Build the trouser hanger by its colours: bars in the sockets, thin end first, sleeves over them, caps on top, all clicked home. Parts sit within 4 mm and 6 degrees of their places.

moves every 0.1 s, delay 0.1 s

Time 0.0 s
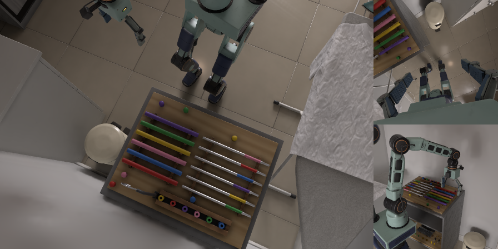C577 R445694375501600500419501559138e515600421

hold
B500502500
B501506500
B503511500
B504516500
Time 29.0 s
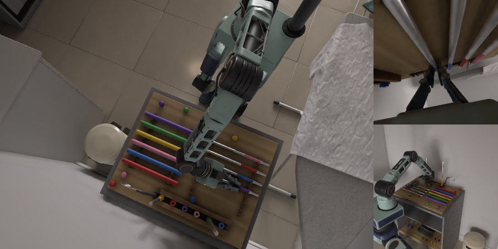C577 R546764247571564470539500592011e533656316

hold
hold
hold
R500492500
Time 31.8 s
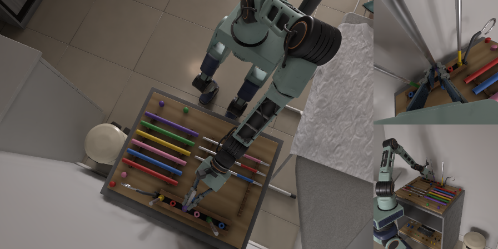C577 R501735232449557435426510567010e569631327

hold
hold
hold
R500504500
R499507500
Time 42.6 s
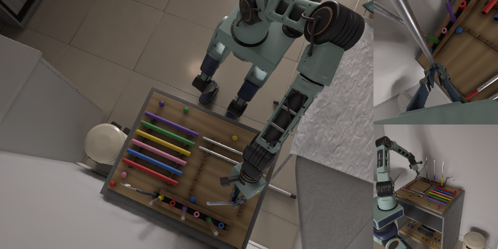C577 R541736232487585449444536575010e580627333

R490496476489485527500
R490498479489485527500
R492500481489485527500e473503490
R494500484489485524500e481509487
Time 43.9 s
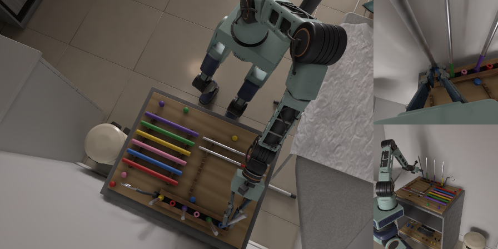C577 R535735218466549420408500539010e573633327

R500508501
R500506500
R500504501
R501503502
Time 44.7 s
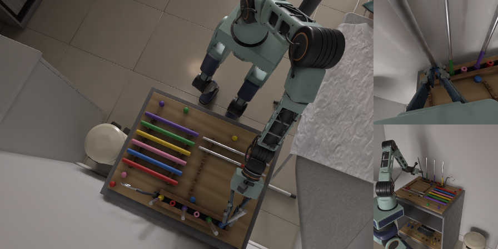C577 R535739219466550420408500539010e573635325

R492499484517500493500
R494501485515500493500
R498501490509500496500
hold
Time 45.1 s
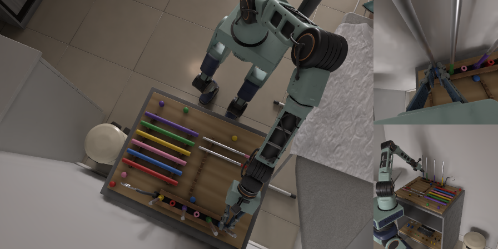C577 R532739212472570434408501539010e576637324

hold
hold
R500506499
R500511499
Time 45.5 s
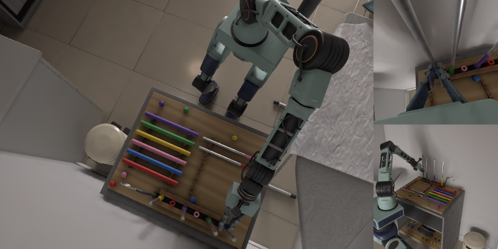C577 R533739212472571435408500539010e577638324

R500514500
R500512501
R501513501501500499500
R501514501503500499500
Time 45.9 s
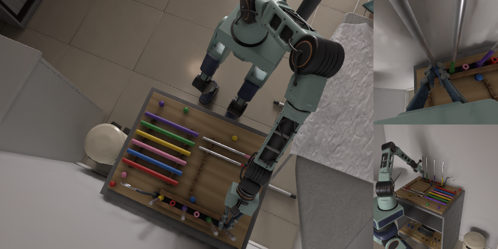C577 R533744212472570434408501539010e575640322

R501517502
R501519503
hold
hold
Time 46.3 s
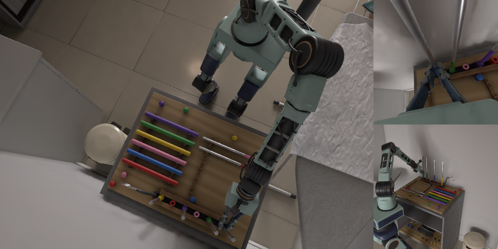C577 R533744212472570434408501540010e575641321

R501510502503499499500
R500503501502499499500
R500500500501500499500
R500498501
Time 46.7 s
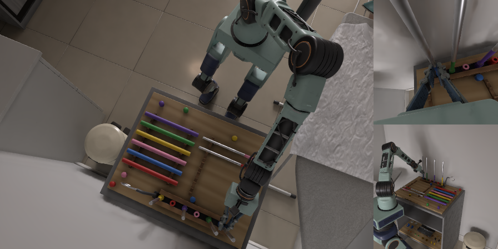C577 R533744212473570435408501539010e575640322

hold
R500498500500500500500
hold
hold
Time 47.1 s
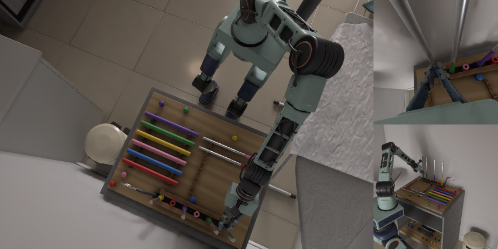C577 R533744212473571435408501539010e575640322

R500498500500500500513
hold
hold
hold
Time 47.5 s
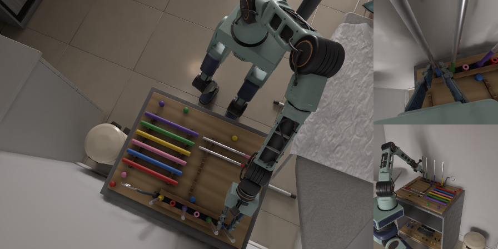C577 R533743212473571435408501539023e575640322

R502501504
R504500510
R507500517501501499500
R510500524502502496500
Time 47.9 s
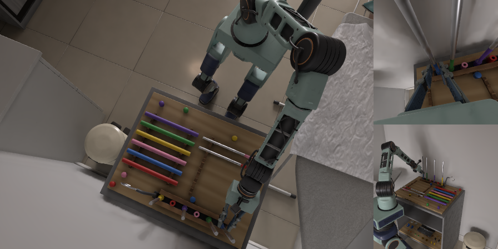C577 R534743215473571435408501540023e575638323

R511501526504506490500
R508501522507512483500
R508502520509516478500
R509502522510518475500
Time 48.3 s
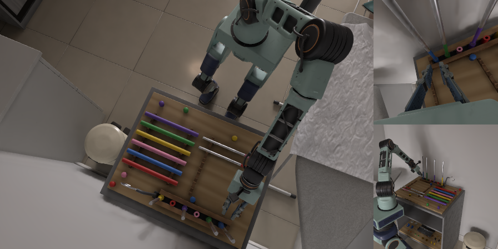C577 R538744225479580444415514551023e577633327

R510502526511518474500
R510503530511518474500
R512504532511518474500e486493502
R513504534511518474500e484494502
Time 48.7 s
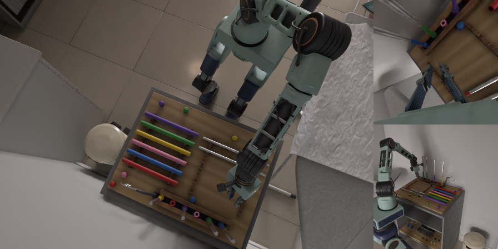C577 R543745237500592460442532575023e574630329

R513504534511518474500e480494502
R512505534511518474500e477496501
R512506533510517474500e476498499
R512508532510517474500
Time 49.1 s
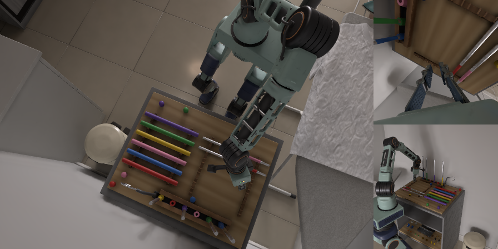C577 R549746252527592471479535591023e566627330

R511508529511518474500
R510509525511518474500
R508510520510517474500
R506511516510517474500
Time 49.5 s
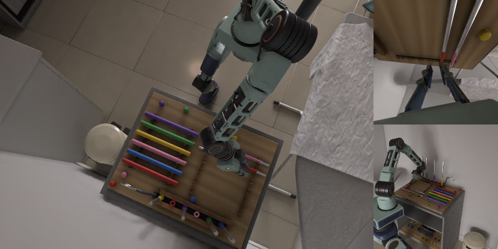C577 R554749263554580474517521596023e555629328

R504509510509515478500
R502507505507511484500
R501505502504506490500
hold
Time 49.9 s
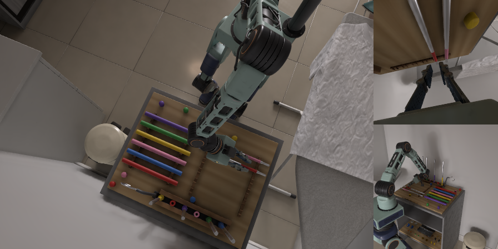C577 R555753267570565470539501592023e544636324

hold
hold
hold
hold
R500510500
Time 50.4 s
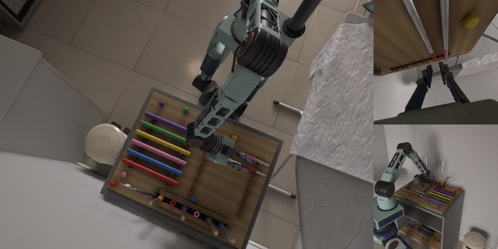C577 R555753267571564470539500592023e542638324

R501519500e499514491
R501522500e499516490
R500519500e498514492
R499514501
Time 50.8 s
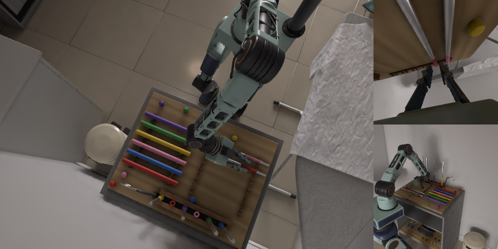C577 R555760267571564470539500592023e542642321

R500510501
R501505500
R500502500
R500501500
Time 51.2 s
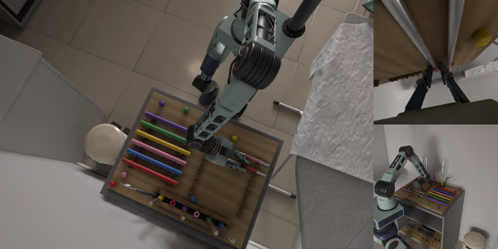C577 R555764267571564470539500592023e541646319

R500501500500500500477
hold
hold
hold
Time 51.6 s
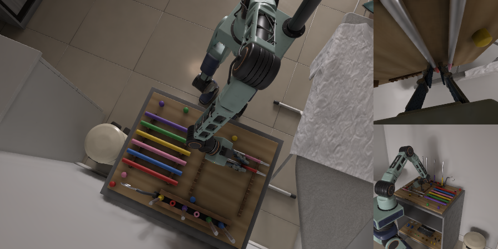C577 R555764267571564470539500592016e541646319

R500500501
hold
hold
hold
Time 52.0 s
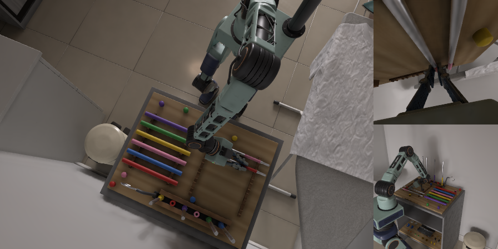C577 R555764267571564469539500592010e541646319

R500493501
R499485501500499502500
R496477499498497509500
R493473497497494517500
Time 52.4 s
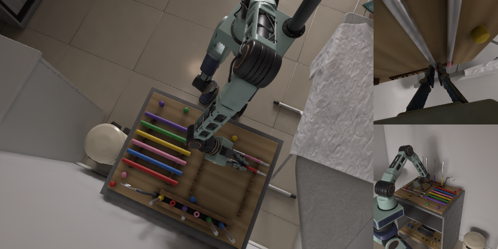C577 R555761267570565470539501592010e542643320

R485473494496492524500
R476475491496490528500
R466476487495490530500
R459477483494490530500e529484515
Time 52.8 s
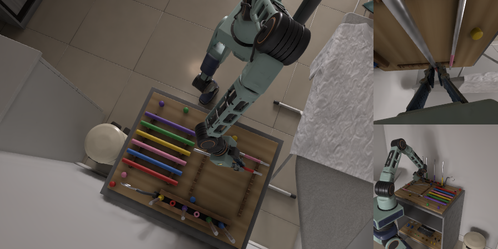C577 R549750265549583472525517595010e554629329

R453479481494490530500
R450481479495490530500
R446482477495490531500
R446484477494490531500
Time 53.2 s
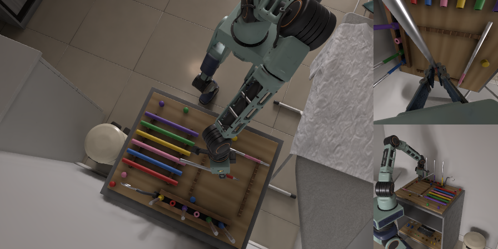C577 R529741257513594470499531595010e564624334

R447486477494490531500
R449489477494490531500
R453493477494490531500
R458495479494489531500
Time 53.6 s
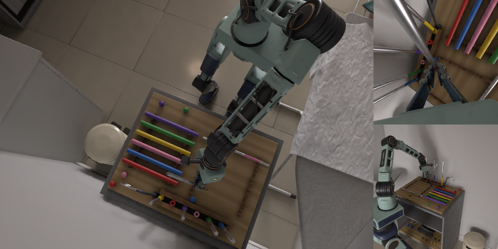C577 R506735247476589461470532590010e570626332

R467499482494490530500
R474503485495491529500
R484504489496493522500
R493504494497495515500
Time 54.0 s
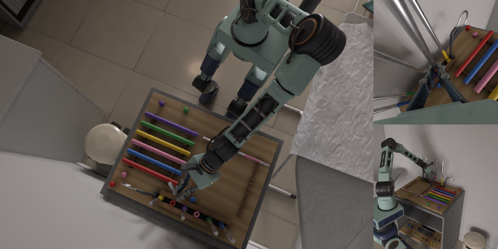C577 R491734239448568448446520581010e573632327

R497502498498497507500e498504496
R499502500500499502500
hold
hold
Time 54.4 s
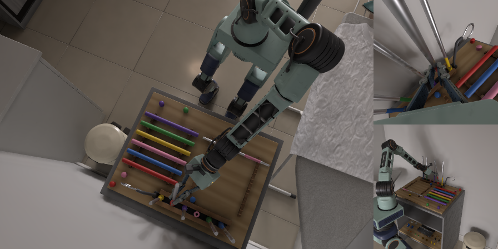C577 R489734237442558444439514578010e573635325

R500500500
hold
hold
R500504500e495500499
R500508500
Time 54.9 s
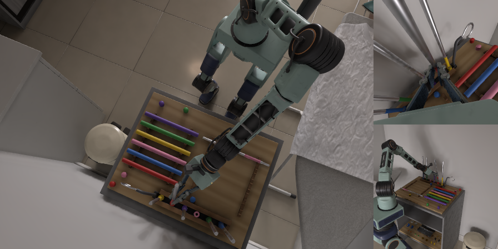C577 R489735237442559444439514578010e573635325

R499508501
R500506501
R501503501
R501502502
